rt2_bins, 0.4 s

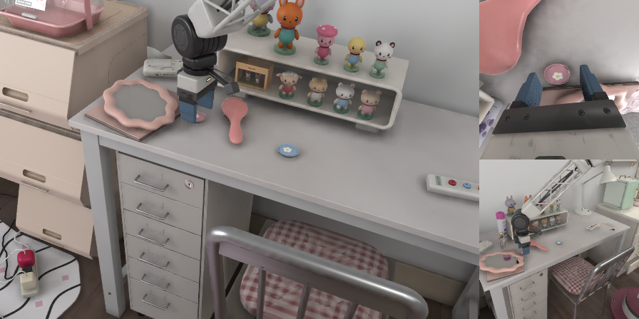R 979 215 32, -1 0 -100, -60 80 0, 66. Camera 75 593 618, 70 -39 -60, -44 -90 8

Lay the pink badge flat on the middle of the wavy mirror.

0 130 127 128 128 128 135 76
